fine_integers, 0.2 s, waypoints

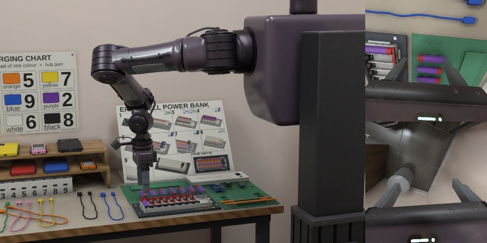R 560 -332 173, 0 0 -100, 90 43 0, 110. L 453 354 48, -1 -1 -100, 100 -1 -1, 78. Base. Camera -1245 680 576, 95 -26 -18, -27 -96 -1
56004,-33178,17348,16697,26609,47,11000,45284,35354,4794,-22267,-22150,167,7786,0,0,0

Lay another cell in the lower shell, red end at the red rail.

55932,-33180,17371,16698,26611,58,11000,46482,35230,4197,-22281,-22182,96,7786,-6,0,-3
